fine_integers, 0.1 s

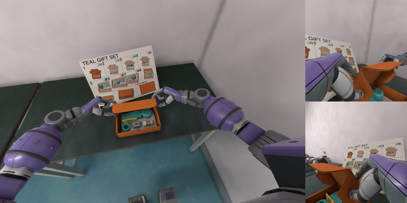R 466 -100 149, -6 80 -60, 84 37 41, 11, tips 14 29 124, 15 67 125, 7 43 72, -10 40 64. L 466 110 149, -7 -80 -60, -83 38 -41, 18, tips 14 -24 125, 15 -70 126, 6 -43 74, -10 -40 66. Base. Head -11 53. Camera 114 -15 640, 58 -12 -80, -20 -98 0
46575,-10049,14893,-11298,-21713,-10421,1118,1398,2883,12352,1541,6682,12479,665,4321,7185,-959,4049,6363,46573,10984,14943,11161,-21811,10380,1760,1426,-2402,12472,1527,-6975,12589,632,-4348,7414,-988,-4023,6587,0,0,0,-2000,9319

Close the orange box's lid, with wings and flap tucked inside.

44759,-9961,13593,-10945,-22504,-11317,1831,1517,2348,12444,1526,6951,12586,662,4324,7405,-960,4055,6588,44834,10946,13742,10820,-22602,11244,1652,1640,-2495,12501,1527,-6888,12580,626,-4352,7344,-985,-4028,6535,22,18,-1,-1999,9300
